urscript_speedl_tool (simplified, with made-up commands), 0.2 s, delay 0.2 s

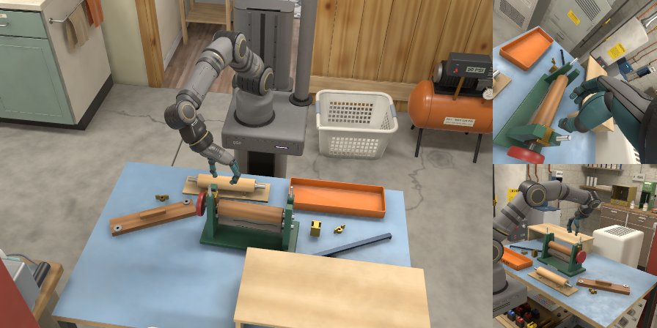R -63 937 957, 0 100 0, 93 0 -38, 40, tips 13 13 105, 20 66 105, 6 66 105. Base. Camera 2024, 0 68 73, 100 0 0

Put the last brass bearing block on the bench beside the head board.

speedl(in_tool([0.000, -0.009, 0.091, 0.00, 0.00, -0.04]), a=5)
rq_move(129)
set_thumb([0.000, 0.000, 0.000])
set_index([0.000, 0.000, 0.000])
set_middle([0.000, 0.000, 0.000])
set_base([0.000, 0.000, 0.00])
